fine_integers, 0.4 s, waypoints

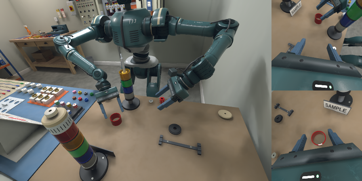R 533 84 65, 52 53 -67, 70 -71 -2, 74. L 457 294 126, 25 -70 -67, -94 -34 0, 74. Base. Camera 856 391 500, -71 -37 -60, -37 92 -13
53273,8421,6521,-24179,-9813,-10600,7391,45657,29438,12623,20476,-14419,9136,7419,0,0,0

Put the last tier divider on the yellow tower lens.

53304,8414,6524,-24178,-9815,-10595,7391,50006,37469,5000,20627,-14345,9178,7419,-23,1,1
